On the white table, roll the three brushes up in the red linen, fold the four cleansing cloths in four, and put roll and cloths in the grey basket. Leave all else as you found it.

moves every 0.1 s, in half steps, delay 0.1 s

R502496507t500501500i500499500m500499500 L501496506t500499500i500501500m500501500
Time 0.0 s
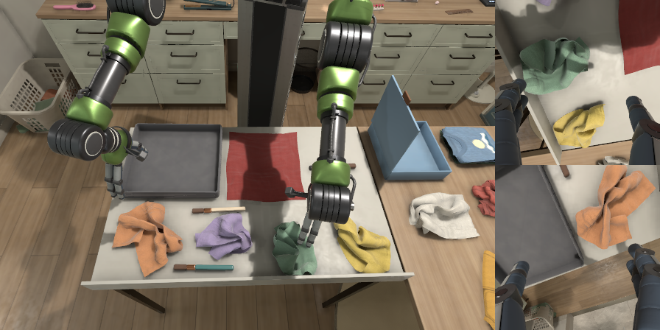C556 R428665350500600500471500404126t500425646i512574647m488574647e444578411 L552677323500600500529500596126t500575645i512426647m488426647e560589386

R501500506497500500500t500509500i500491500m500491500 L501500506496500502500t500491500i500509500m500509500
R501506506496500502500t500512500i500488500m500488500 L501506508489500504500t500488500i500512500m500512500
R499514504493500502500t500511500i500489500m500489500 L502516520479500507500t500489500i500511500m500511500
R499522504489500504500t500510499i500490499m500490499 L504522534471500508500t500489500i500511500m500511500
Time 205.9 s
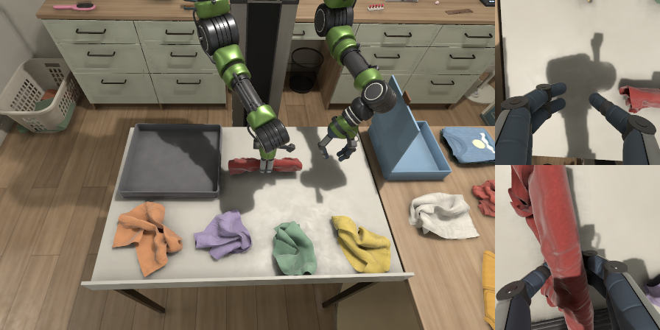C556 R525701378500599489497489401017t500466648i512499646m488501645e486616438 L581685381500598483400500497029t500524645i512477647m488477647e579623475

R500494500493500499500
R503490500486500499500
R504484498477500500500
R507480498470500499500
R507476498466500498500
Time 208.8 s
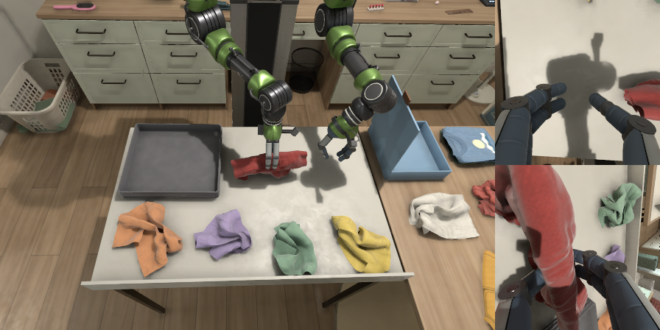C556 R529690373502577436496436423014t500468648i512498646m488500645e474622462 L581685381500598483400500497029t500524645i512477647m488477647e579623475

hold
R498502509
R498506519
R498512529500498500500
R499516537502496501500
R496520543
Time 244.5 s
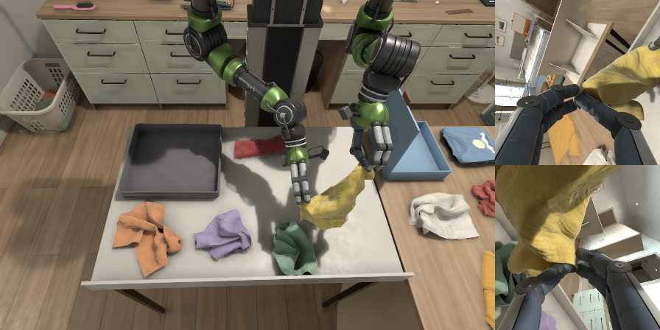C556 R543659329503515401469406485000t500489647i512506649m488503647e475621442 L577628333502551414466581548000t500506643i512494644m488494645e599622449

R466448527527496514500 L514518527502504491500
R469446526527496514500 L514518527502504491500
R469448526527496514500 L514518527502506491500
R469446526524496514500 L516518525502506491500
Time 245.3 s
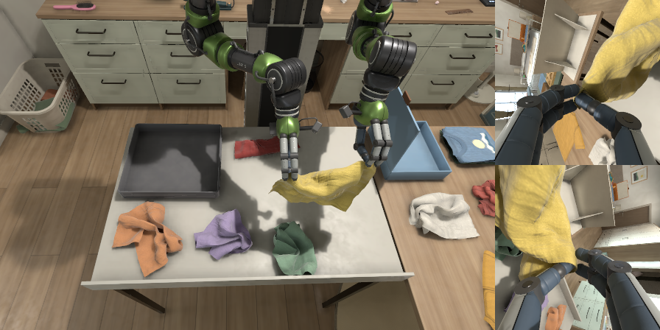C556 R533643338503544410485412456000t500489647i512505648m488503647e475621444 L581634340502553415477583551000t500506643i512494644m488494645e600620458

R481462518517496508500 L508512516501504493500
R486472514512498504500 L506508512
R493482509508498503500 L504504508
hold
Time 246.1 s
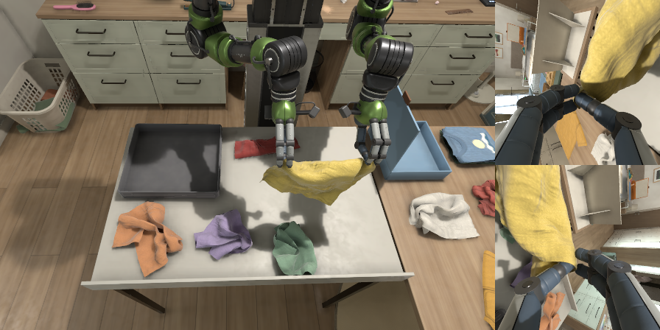C556 R530636341503553415491416447000t500489647i512505648m488503647e477621443 L583636343502553415481583552000t500506643i512494644m488494645e601619461

R499500502
hold
hold
hold
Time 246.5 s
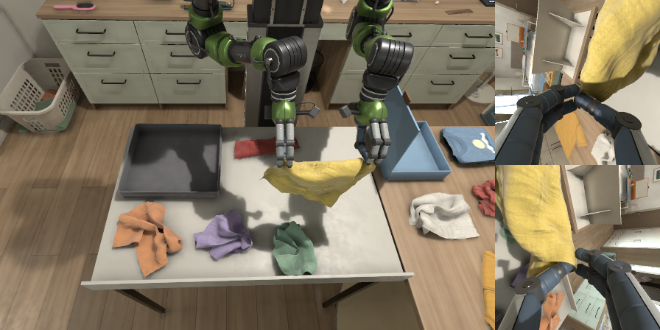C556 R530636341503553415491416447000t500489647i512505648m488503647e477621443 L583636343502553415481583552000t500506643i512494644m488494645e601619461

hold
hold
hold
hold
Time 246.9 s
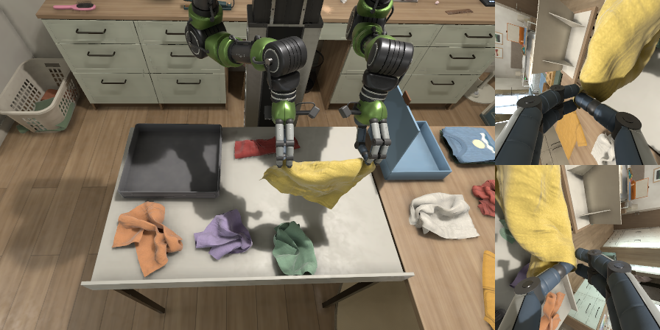C556 R530636341503553415491416447000t500489647i512505648m488503647e477621443 L583636343502553415481583552000t500506643i512494644m488494645e601619461

hold
hold
hold
hold
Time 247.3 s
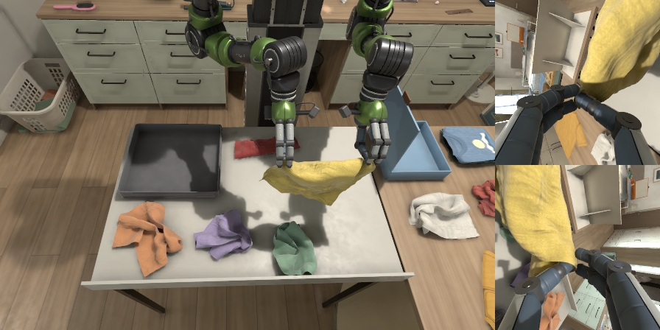C556 R530636341503553415491416447000t500489647i512505648m488503647e477621443 L583636343502553415481583552000t500506643i512494644m488494645e601619461

hold
hold
hold
hold
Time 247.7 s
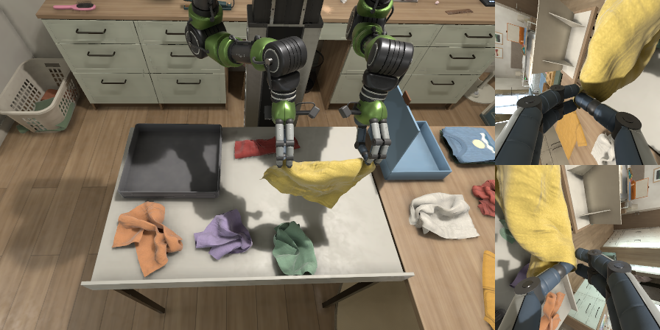C556 R530636341503553415491416447000t500489647i512505648m488503647e477621443 L583636343502553415481583552000t500506643i512494644m488494645e601619461

hold
hold
hold
hold
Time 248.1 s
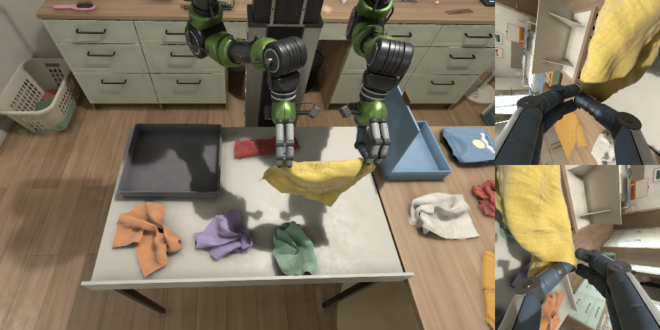C556 R530636341503553415491416447000t500489647i512505648m488503647e477621443 L583636343502553415481583552000t500506643i512494644m488494645e601619461

hold
hold
R497500500 L503498502
R494500501 L506498502
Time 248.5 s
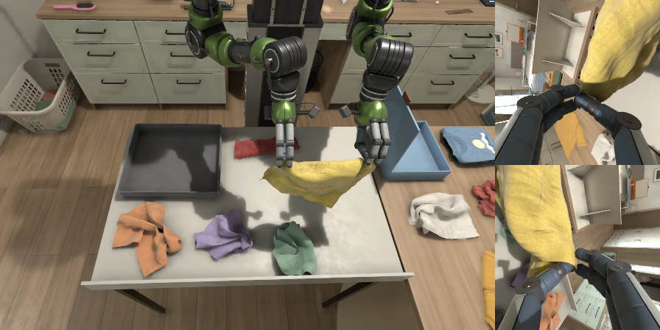C556 R530636341503553415491416447000t500489647i512505648m488503647e477621443 L583636343502553415481583552000t500506643i512494644m488494645e601619461

R490500503 L509500502
R488498503 L512500502
R486498502 L513500503
R484498500 L513498503
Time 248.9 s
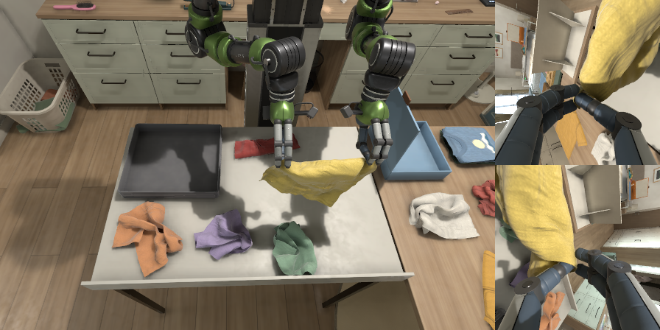C556 R529637341503553415491416447000t500489647i512505648m488503647e476621443 L584636343502553415481583552000t500506643i512494644m488494645e600619462

R486498502 L513498503
R486498502 L513498503
hold
R492500501 L507498501
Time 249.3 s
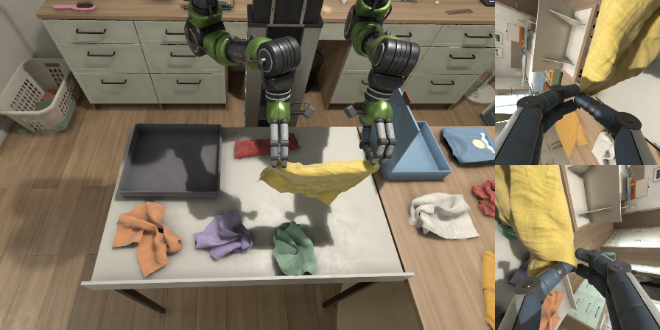C556 R526636341503553415491416447000t500489647i512505648m488503647e476621445 L586636343502553415481583552000t500506643i512494644m488494645e599619462

L504500501
hold
hold
hold
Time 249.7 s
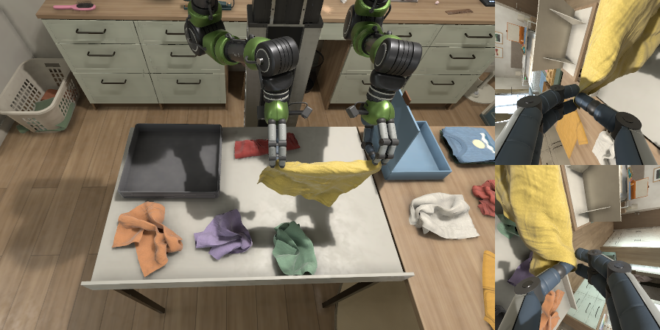C556 R525636341503553415491416447000t500489647i512505648m488503647e476621445 L587636343502553415481583552000t500506643i512494644m488494645e599618462

hold
hold
hold
hold
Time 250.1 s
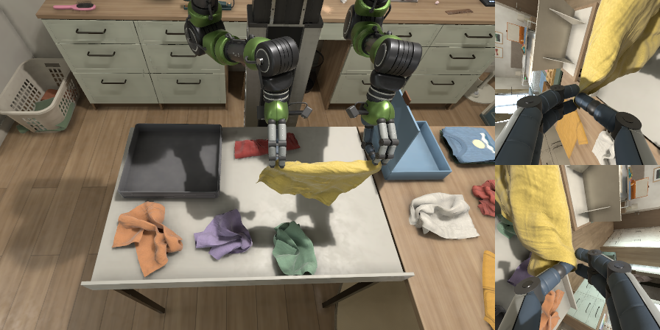C556 R525636341503553415491416447000t500489647i512505648m488503647e476621445 L587636343502553415481583552000t500506643i512494644m488494645e599618462

hold
hold
hold
hold
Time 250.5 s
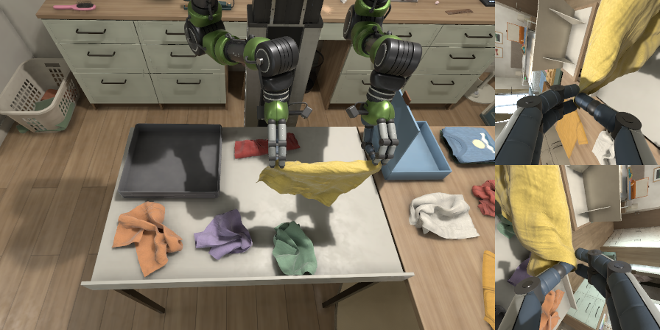C556 R525636341503553415491416447000t500489647i512505648m488503647e476621445 L587636343502553415481583552000t500506643i512494644m488494645e599618462

hold
hold
hold
R496498502 L503498502
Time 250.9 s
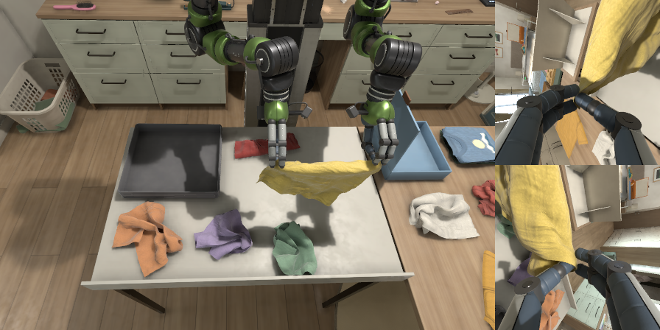C556 R525636341503553415491416447000t500489647i512505648m488503647e476621445 L587636343502553415481583552000t500506643i512494644m488494645e599618462

R493498502 L506498502
R492498501 L509498502
R492500501 L509498502
R492500501 L509498502
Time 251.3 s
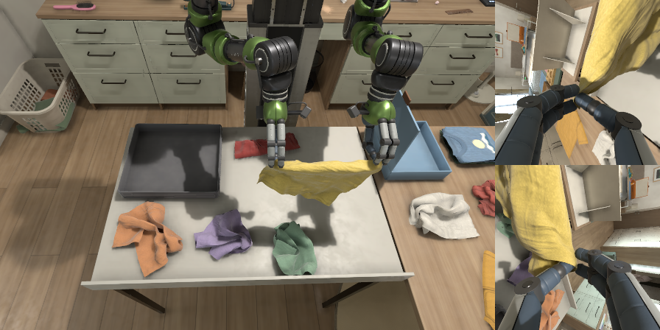C556 R524636341503553415491416447000t500489647i512505648m488503647e476621446 L588636343502553415481583552000t500506643i512494644m488494645e598618463

R490500503 L509500502
L506500502
hold
hold
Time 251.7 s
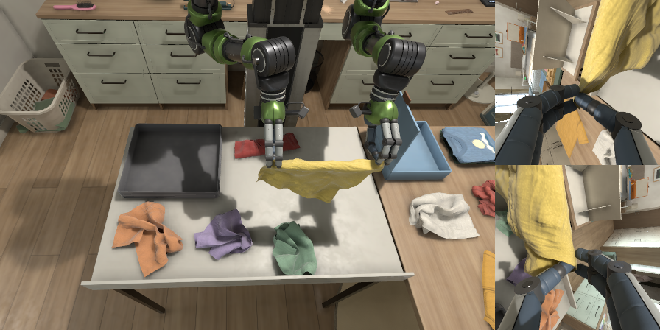C556 R523636341503553415491416447000t500489647i512505648m488503647e475621447 L589636343502553415481583552000t500506643i512494644m488494645e598618463

hold
hold
hold
hold
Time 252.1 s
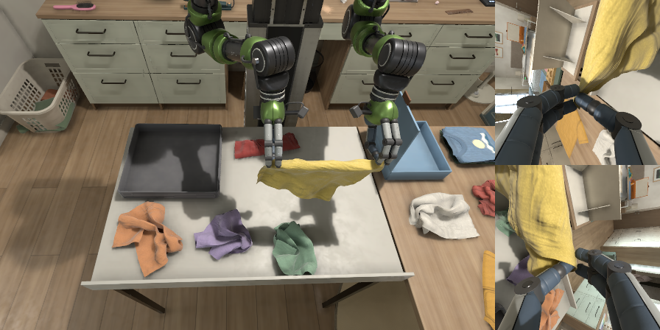C556 R523636341503553415491416447000t500489647i512505648m488503647e475621447 L590636343502553415481583552000t500506643i512494644m488494645e598618463

hold
hold
hold
hold
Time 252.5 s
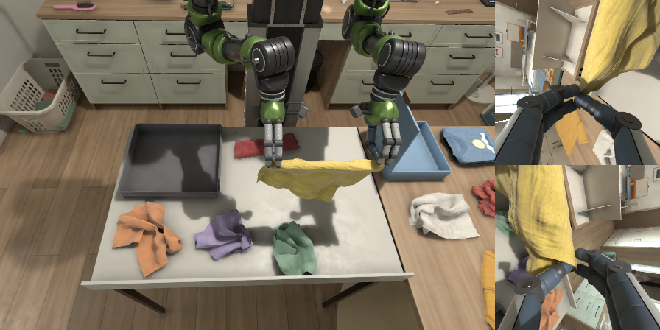C556 R523636341503553415491416447000t500489647i512505648m488503647e475621447 L590636343502553415481583552000t500506643i512494644m488494645e598618463

hold
hold
hold
hold
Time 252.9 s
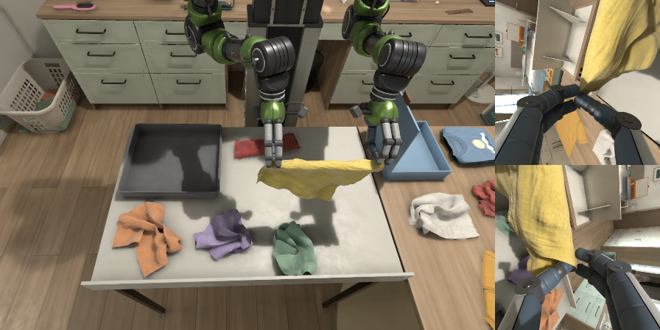C556 R523636341503553415491416447000t500489647i512505648m488503647e475621447 L590636343502553415481583552000t500506643i512494644m488494645e598618463

hold
hold
hold
R501512498497504495500 L497492500500498503500
R505526494493508489500 L491486498501496506500
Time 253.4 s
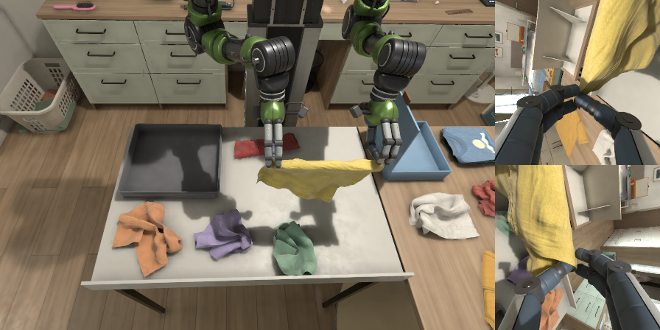C556 R523637341503553415490416447000t500489647i512505648m488503647e475621447 L589636343502553415481583552000t500506643i512494644m488494645e598618463

R512546489488512483500 L485476493500494510500
R517558485487514477500 L479472491500492513500
R521566486486514473500 L477468490500490516500
R524568486484514472500 L475470490502488517500
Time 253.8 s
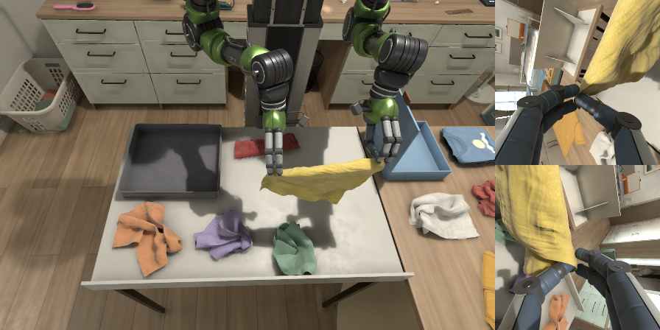C556 R525644339502548412479414453000t500489647i512505648m488503647e474620449 L587633342502554416474582551000t500506643i512494644m488494645e598619461

R527568486482514471500 L476470491502488517500
R531568486482514471500 L475470490501488518500
R534566486484512469500 L477472490501490518500
R537564489484510469500 L477474490501490518500
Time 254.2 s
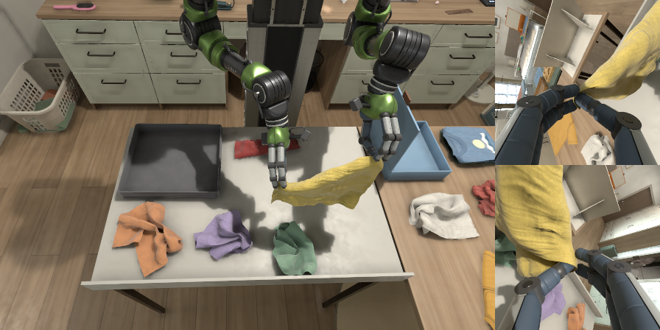C556 R530656335501538408460416465000t500489647i512505648m488503647e471620450 L583627340503555416462578550000t500506643i512494644m488494645e598620455

R540562488484510469500 L477476490500490516500
R542560490485510470500 L477476490500490516500
R546558490485508470500 L479478491500490516500
R549554490487508472500 L481480492502490517500
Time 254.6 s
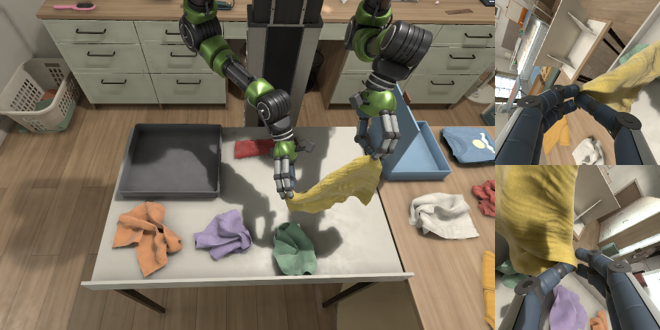C556 R537666333501529404444421475000t500489647i512505648m488503647e472620447 L579624338503555417452574547000t500506643i512494644m488494645e598621451

R549550493486506473500 L482482494500490516500
R546544493489504476500 L482484494499492514500
R538534497491502480500 L487488494498492512500
R530526498494502485500 L490492497
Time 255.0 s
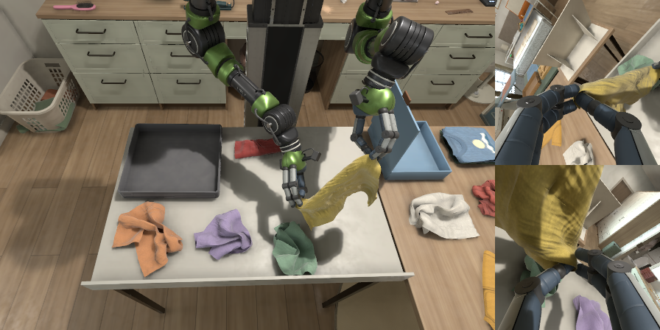C556 R544673331502522403433428482000t500489647i512505648m488503647e475621442 L577621336503556417444569545000t500506643i512494644m488494645e598622448

R517514501 L494494501501498506500
R509506502
hold
hold
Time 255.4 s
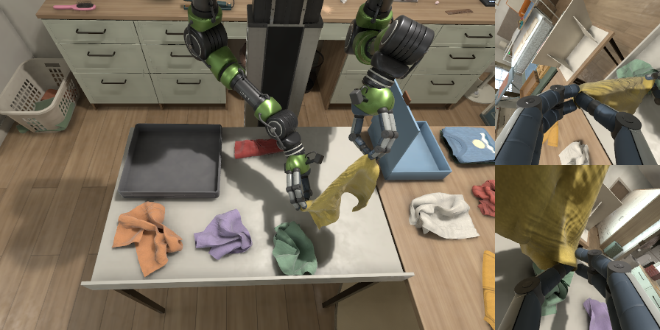C556 R547675331502521402430431484000t500489647i512505648m488503647e476622441 L576621336502556417442568545000t500506643i512494644m488494645e598622447

hold
hold
hold
hold
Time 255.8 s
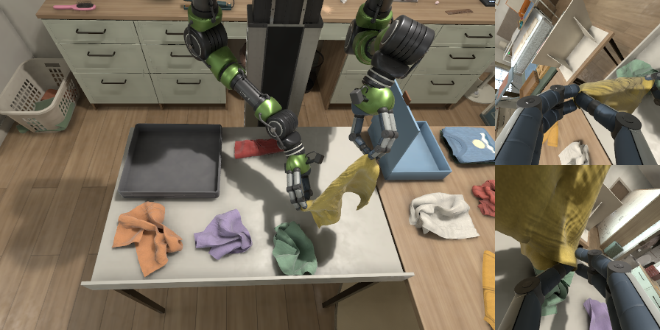C556 R547675331502521402430431484000t500489647i512505648m488503647e476622441 L576621336502556417442568545000t500506643i512494644m488494645e598622447

hold
hold
hold
hold
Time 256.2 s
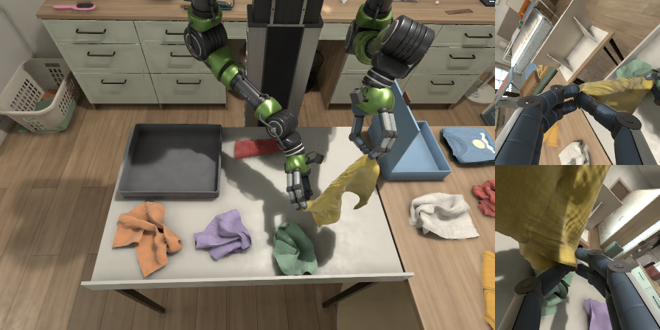C556 R547675331502521402430431484000t500489647i512505648m488503647e476622441 L576621336502556417442568545000t500506643i512494644m488494645e598622447

hold
L499498502500498500500
hold
hold
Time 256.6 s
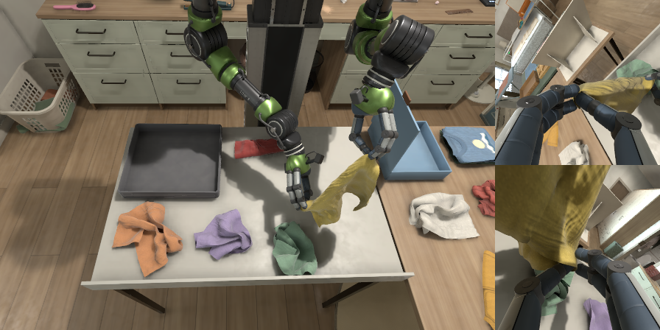C556 R547675331502521402430431484000t500489647i512505648m488503647e476622441 L576621336502556417441568544000t500506643i512494644m488494645e598622447

hold
hold
hold
hold
Rt500515492i500487493m500490494
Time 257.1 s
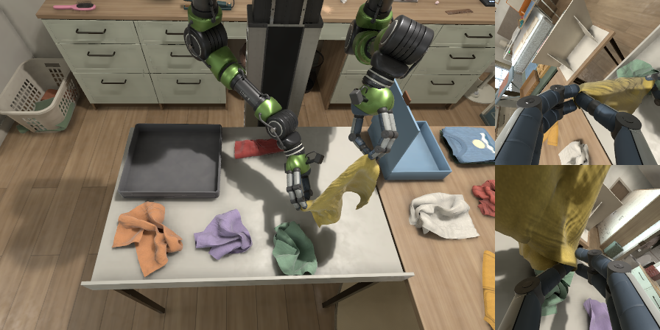C556 R547675331502521402430431484000t500489647i512505648m488503647e476622441 L576621336503556417441568544000t500506643i512494644m488494645e598622447

Rt500501496i500502497m500505498
Rt500485499i500514498m500519500
Rt500479500i500521499m500524500
Rt500480501i500521500m500524500
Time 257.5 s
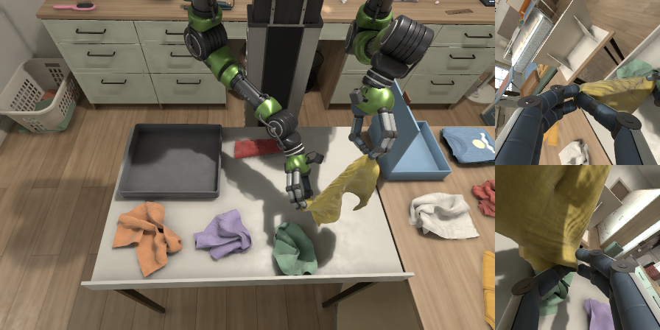C556 R547675331502521402430431484011t500483645i512511646m488512646e476622441 L576621336503556417441568544000t500506643i512494644m488494645e598622447

Rt500490500i500516500m500514500
hold
Ri500504500
hold
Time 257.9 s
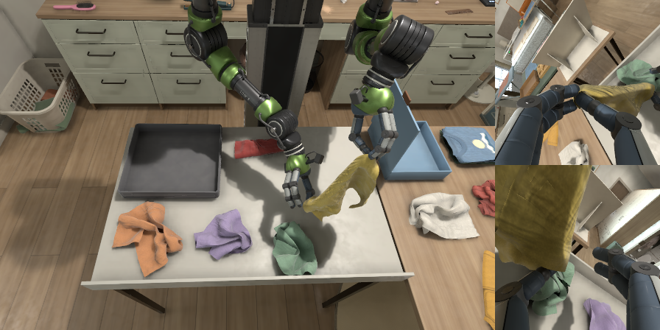C556 R547675331502521402430431484044t500469645i512529646m488530647e476622441 L576621336503556417441568544000t500506643i512494644m488494645e598622447

hold
hold
hold
R496502505501500498500
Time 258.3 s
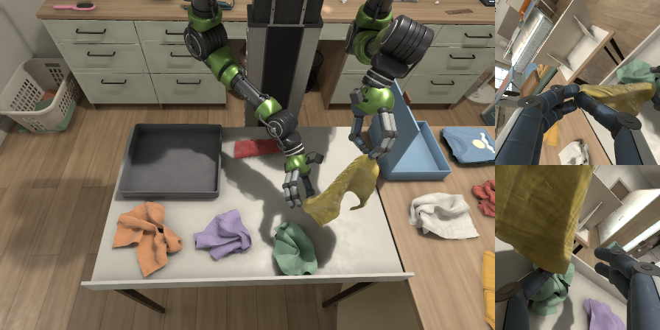C556 R547675331502521402430431484045t500468645i512530646m488530647e476622441 L576621336503556417441568544000t500506643i512494644m488494645e598622447

R490506510502500497500 L499500502
R479510517506500492500 L497500500499498504500
R470516525509502489500 L496498499501494508500
R464516533510502487500 L493498499503490512500
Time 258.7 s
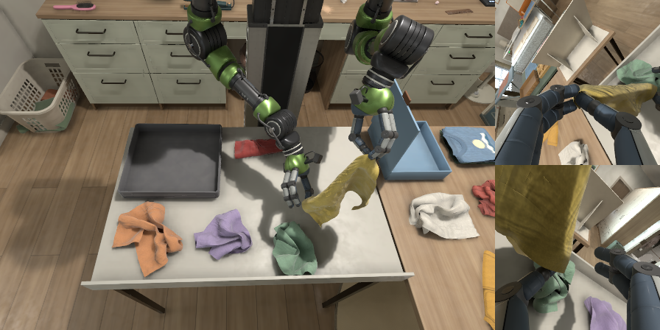C556 R546676332502522403429432483045t500468645i512530646m488530647e475621442 L576621336503556417441568544000t500506643i512494644m488494645e598622447

R463514537511502486500 L490496497505486517500
R466508537513502487500 L488498496505484522500
R472502532512502489500 L488498493506480525500
R480500528509502492500 L488498493508478529500
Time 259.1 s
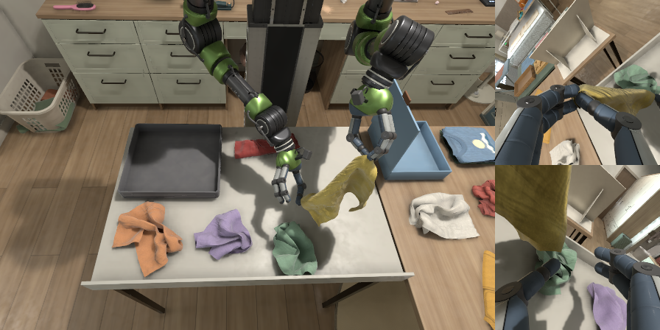C556 R540679338503528404424439479045t500468645i512530646m488530647e471620447 L574621335503558419432561541000t500506642i512494644m488494645e598622446

R486498524508502493500 L488496493508476529500
R488498521507502495500 L487496494508476532500
R491496518507502495500 L487496494508476532500
R491498518505502497500 L488496493508476532500
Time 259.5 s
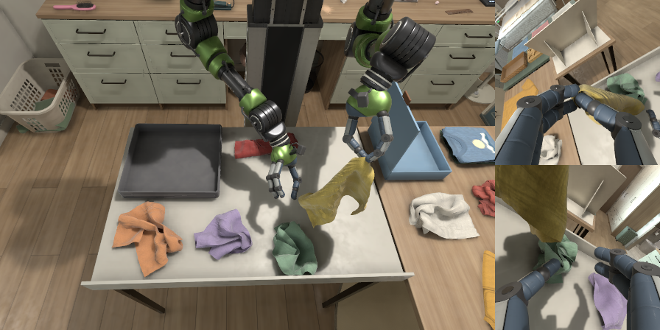C556 R537679342503533406421443477045t500468645i512530646m488530647e468619451 L572620334504562422419548534000t500506642i512494644m488494645e597622444

R492496517505502497500 L488496493506476531500
R494496518507502495500 L487498494506476531500
R494496518507502495500 L487498494505476529500
R495496519508502493500 L485498496505476529500
